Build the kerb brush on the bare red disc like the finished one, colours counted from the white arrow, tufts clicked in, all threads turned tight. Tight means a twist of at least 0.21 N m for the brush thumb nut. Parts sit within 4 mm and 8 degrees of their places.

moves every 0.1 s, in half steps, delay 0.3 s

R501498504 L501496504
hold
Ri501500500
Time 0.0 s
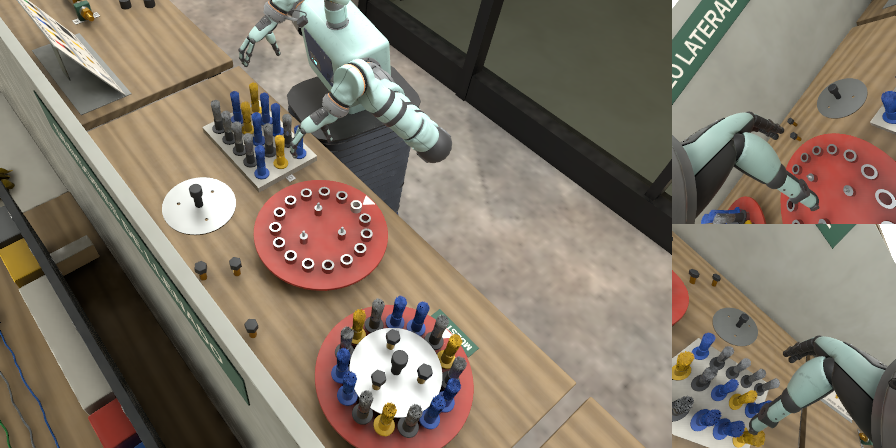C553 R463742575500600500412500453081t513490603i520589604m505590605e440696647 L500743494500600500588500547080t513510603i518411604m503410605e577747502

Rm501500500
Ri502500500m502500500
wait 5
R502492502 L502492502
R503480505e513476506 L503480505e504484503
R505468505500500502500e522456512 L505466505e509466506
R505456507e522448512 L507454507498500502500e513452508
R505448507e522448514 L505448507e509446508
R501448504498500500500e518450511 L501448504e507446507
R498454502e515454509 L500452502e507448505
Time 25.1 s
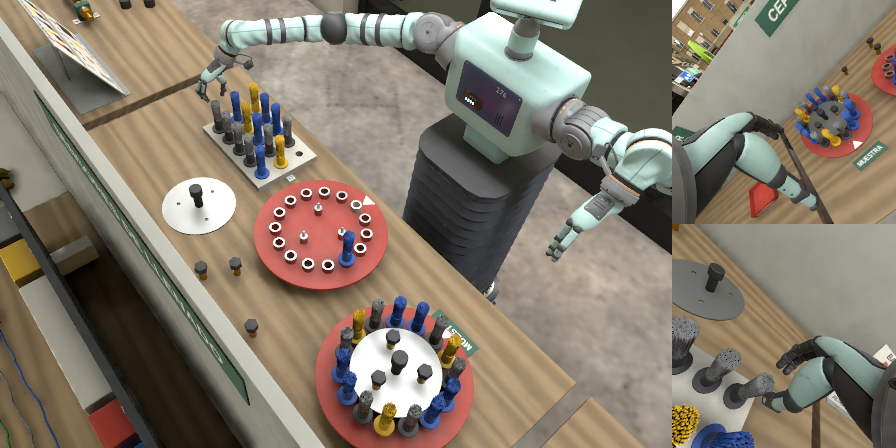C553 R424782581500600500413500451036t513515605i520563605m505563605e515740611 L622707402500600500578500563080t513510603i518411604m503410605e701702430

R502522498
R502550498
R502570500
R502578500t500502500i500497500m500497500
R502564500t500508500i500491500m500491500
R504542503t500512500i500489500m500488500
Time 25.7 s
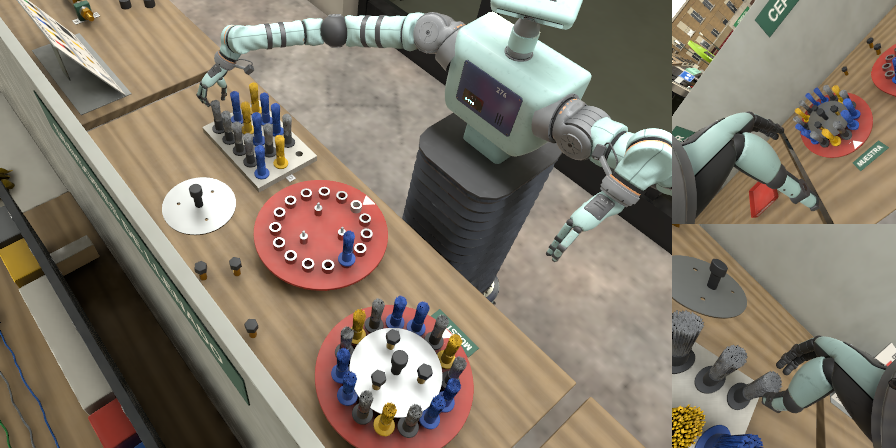C553 R424790580500600500413500451036t513515605i520563605m505563605e515744608 L622707402500600500578500563080t513510603i518411604m503410605e701702430

R504520503t500502500i500499500m500499500
Rt500508498i500496499m500497498
Rt501514496i499493498m500494497
R502492500t502520493i499489497m500489496
R500470500
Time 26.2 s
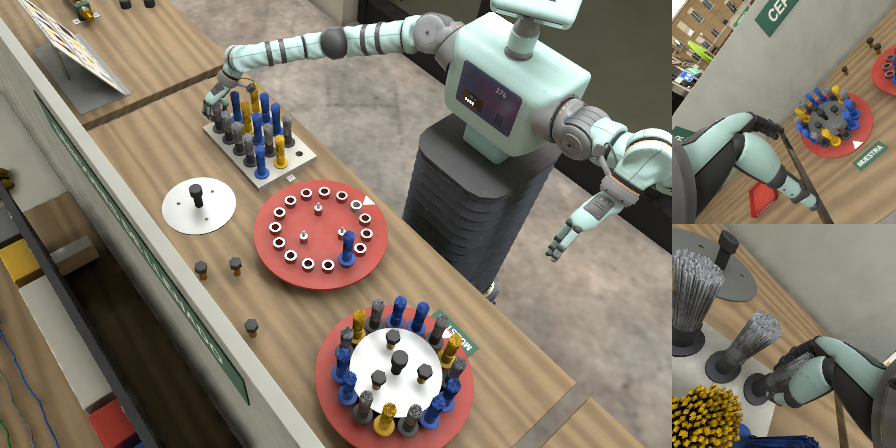C553 R424803581500600500413500451021t513522605i520555606m505555606e515748605 L622707402500600500578500563080t513510603i518411604m503410605e701702430

R502444500i499489497
R504418501
R504398501
R502390500500498500500t502518494
R505392495498496500500
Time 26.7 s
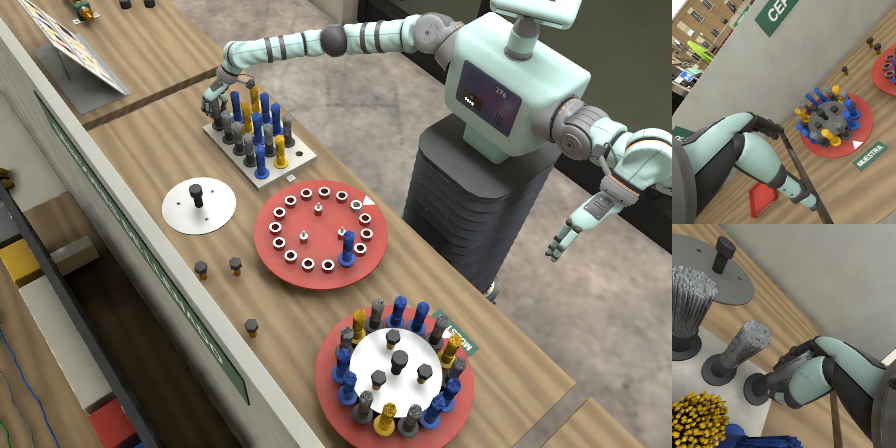C553 R424795581500600500413500452017t513525604i520554605m506554605e515745609 L621707402500600500578500563080t513510603i518411604m503410605e701702430

R516406480498492500500
R527426462500488500500
R541456438500486500500
R555482420500484500500
R560496413500484500500
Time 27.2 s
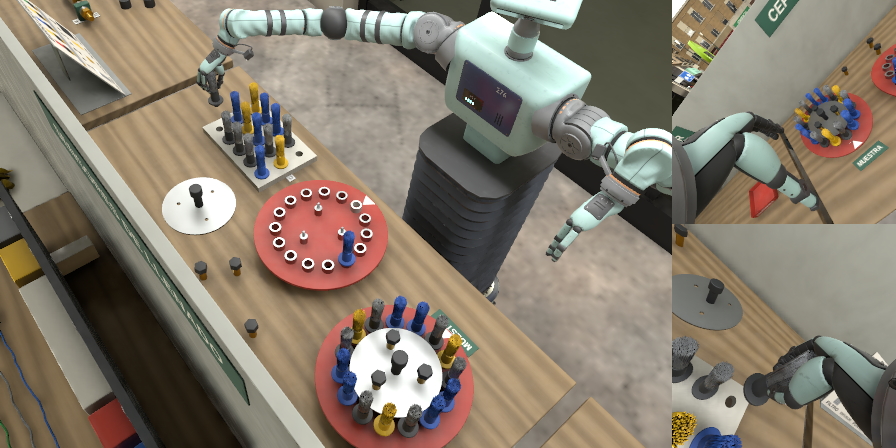C553 R426771579500600500414500449017t513524604i521554605m506554605e514736613 L622707402500600500578500563080t513510603i518411604m503410605e701702430

R560502411498484500500
R560504411498484498500
R560504411498484498500
R560502411498482500500
R560500413498482500500
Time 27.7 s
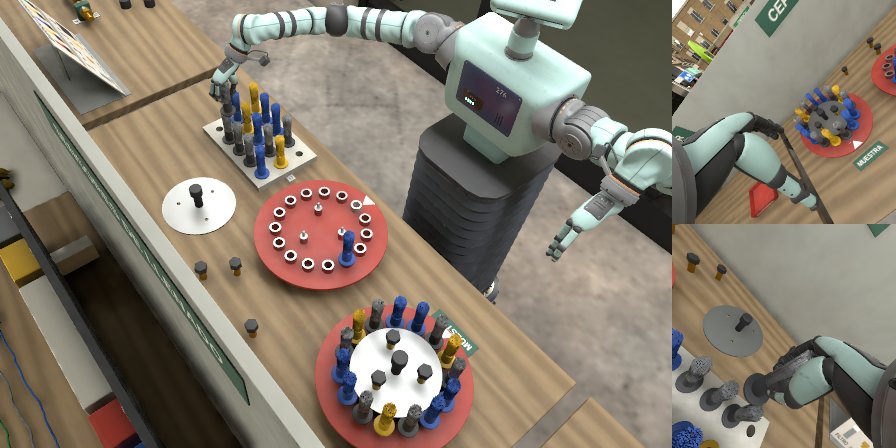C553 R439766558499600500422500437017t513524604i521554605m506554605e515736615 L622707402500600500578500563080t513510603i518411604m503410605e701702430

R560502411498484498500
R560502413500484500500
R560500413500484500500
R560500413498484500500
R560500415498484500500
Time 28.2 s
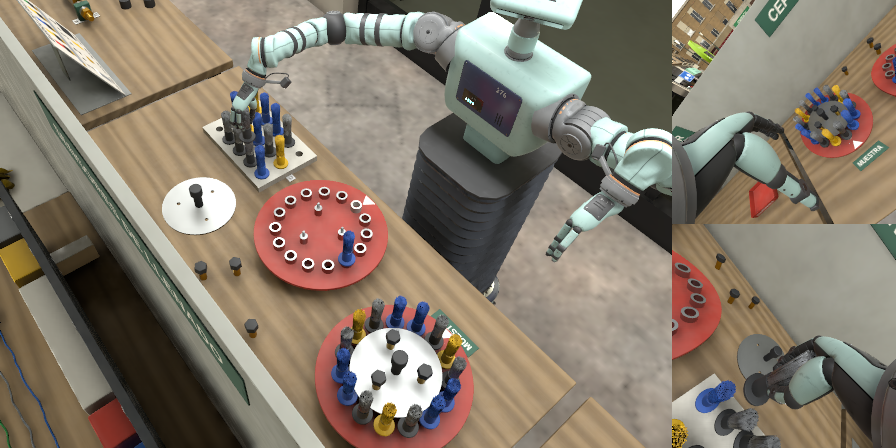C553 R457768531500600500434500425017t513524604i521554605m506554605e513740606 L622707402500600500578500563080t513510603i518411604m503410605e701702430

R560500415498484500500
R560500413500484500500
R558502415500484500500
R558502415498484500500
R560500415498484498500
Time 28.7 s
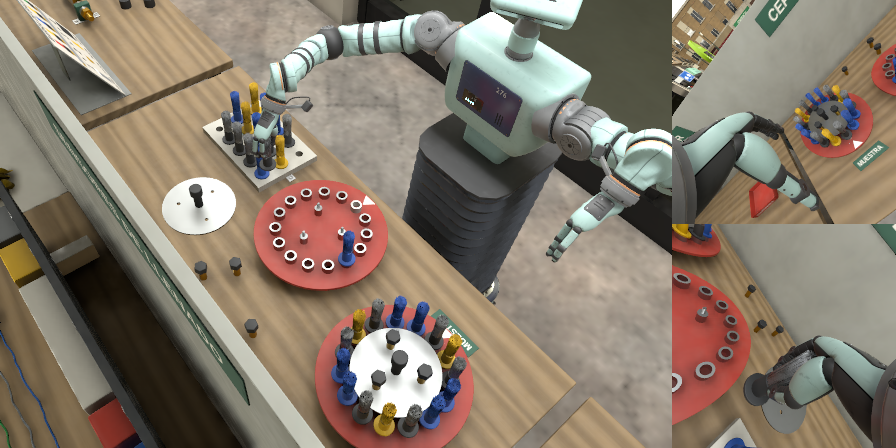C553 R473769507500600500446500416017t513524604i521554605m506554605e510743592 L622707402500600500578500563080t513510603i518411604m503410605e701702430

R560500415500484500500
R560500415500484500500
R558500415498484500500t503518494i498489496
R557500417498484500500e518510420
R559502417498484500500
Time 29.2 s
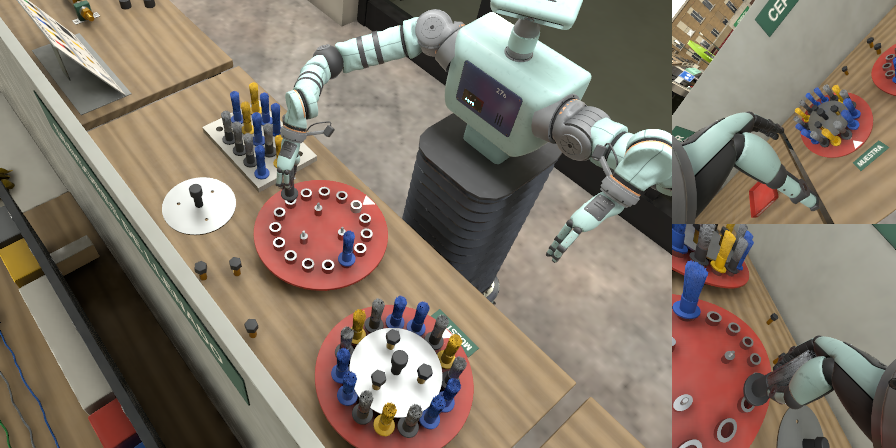C553 R489770482500600501459501409017t513524604i521554605m506554605e510745572 L622707401500600500578500563080t513510603i518411604m503410605e701702430

R557502417498484500500
R555500418498486500500
R552498426498486502500
R540498444500490502500
R526498466498494500500
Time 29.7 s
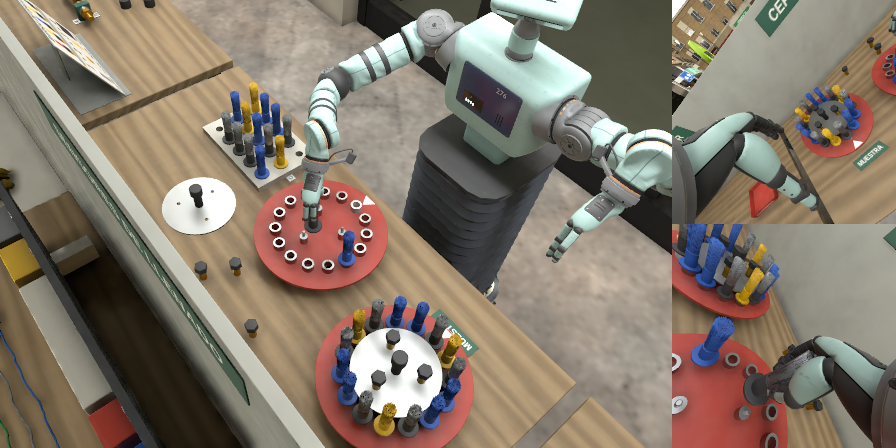C553 R503771460500600501473501404017t514524604i521554605m506554605e514746554 L622707401500600500578500563080t513510603i518411604m503410605e701702430

R510498488498496500500
R502496500
hold
hold
hold
